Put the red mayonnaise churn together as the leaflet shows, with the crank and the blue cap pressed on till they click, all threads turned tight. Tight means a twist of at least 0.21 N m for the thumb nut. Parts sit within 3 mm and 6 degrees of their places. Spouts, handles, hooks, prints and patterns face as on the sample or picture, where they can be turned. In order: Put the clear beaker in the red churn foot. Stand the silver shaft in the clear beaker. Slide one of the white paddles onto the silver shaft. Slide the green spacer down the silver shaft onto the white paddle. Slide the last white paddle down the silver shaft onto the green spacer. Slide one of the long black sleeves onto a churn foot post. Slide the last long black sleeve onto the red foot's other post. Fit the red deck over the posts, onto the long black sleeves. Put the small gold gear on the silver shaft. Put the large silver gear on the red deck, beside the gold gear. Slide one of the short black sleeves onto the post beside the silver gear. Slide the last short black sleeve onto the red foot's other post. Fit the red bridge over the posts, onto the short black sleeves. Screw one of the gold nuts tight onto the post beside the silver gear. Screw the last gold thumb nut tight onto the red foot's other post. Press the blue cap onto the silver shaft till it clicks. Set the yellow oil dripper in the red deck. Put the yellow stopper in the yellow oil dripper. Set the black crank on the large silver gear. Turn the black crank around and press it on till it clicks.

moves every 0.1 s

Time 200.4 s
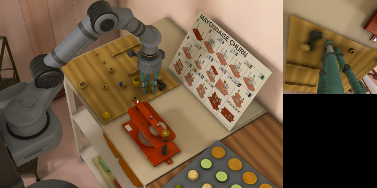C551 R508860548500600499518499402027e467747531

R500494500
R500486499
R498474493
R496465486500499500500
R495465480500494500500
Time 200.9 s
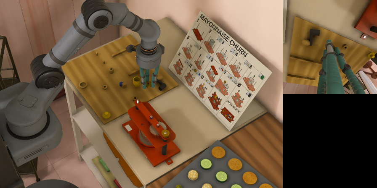C551 R508847544501600500520500402027e463741527

R494470479500487501500
R495478481499477501500
R496483484499468501500
R496484484499463501500
R495482481500461500500
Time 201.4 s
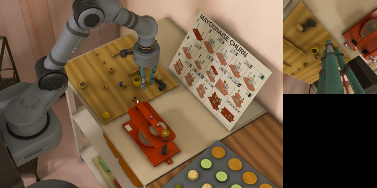C551 R505836534501600499567499425027e457732519

R494480478500461500500
R493478476500462501500
R493478475499461501500
R494479474499461501500
R494481476499461501500
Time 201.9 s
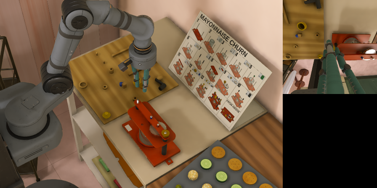C551 R502824521501600500599499488027e450725509

R494484479500461501500
R495488483500463501500
R496491485500466500500
R497492487500470500500
R496493486500476500500e494498494
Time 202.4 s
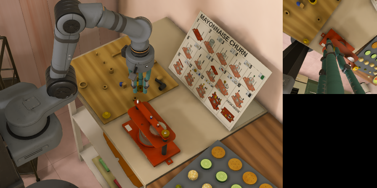C551 R499818512501600500587499549027e445722501

R495497481499487500500
R494501478499496500500
R496505483
R498508492
R500506499
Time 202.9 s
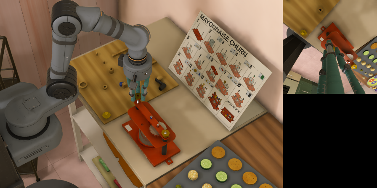C551 R497820504500600500584500555027e443721499

hold
hold
hold
hold
hold
R499502500
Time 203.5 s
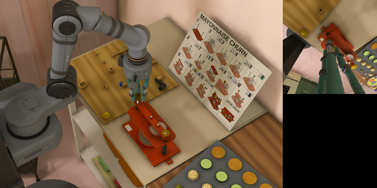C551 R497821504500600500584500555027e444721499

R499503500501500500500
R499504500
R500505500
R500506500
R500506500
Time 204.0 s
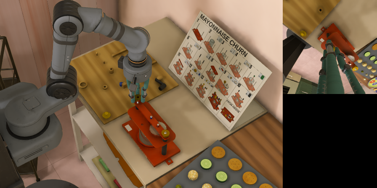C551 R497823504500600500583499555027e445721499

R500507501
R500506501
R500505500
R500505500
R500503501
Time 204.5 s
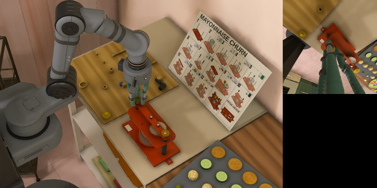C551 R497826504501600500584499555027e446722499

R500502501
hold
hold
R500501501500516500500
R500501501500533500500
R500500501501545500500
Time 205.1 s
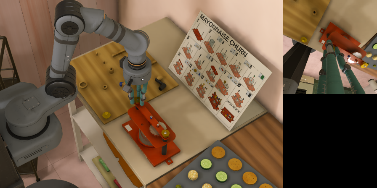C551 R497826504501600500596499527027e446722500

R500500501501551500500
R501500501501554500500
R501500500501555500500
R501500500501555500500
R500500500501555500500
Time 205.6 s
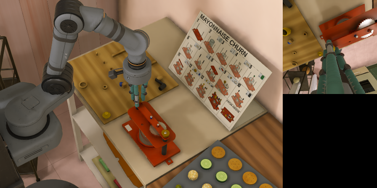C551 R497826504501600500580499440027e445722502

R500500500501555500500
R500500500501555500500
R500500499501554500500
R500500499501555500500
R500500499501555500500
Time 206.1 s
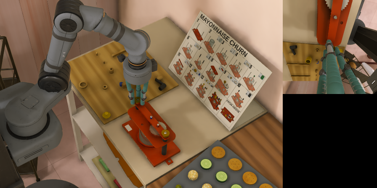C551 R497826504501600500481500402027e445723504

R500500499501554500500
R499501499501554500500
R499501499501555500500
R499501499501555501500
R499501499501555501500
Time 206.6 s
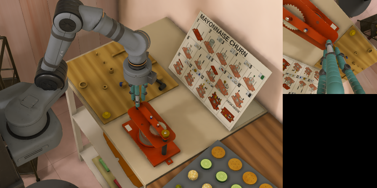C551 R497826504501600500406501465027e444724506

R499501500501554501500
R499501500500555501500
R499501500500555501500
R499501500501555501500
R499501500501555501500
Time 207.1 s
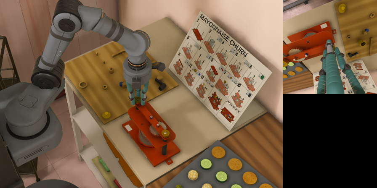C551 R497826504501600500421501562027e444725507

R499501500501554501500
R499501501501547501500
R499501501501539501500
R499501501501523501500
hold
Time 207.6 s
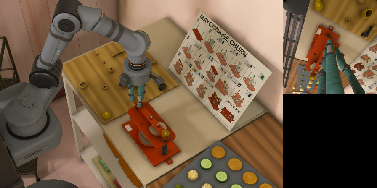C551 R497826504501600500477500597027e443726507

R499500501500501500500
hold
hold
R499501501500500501510
R499501501500500501508
hold
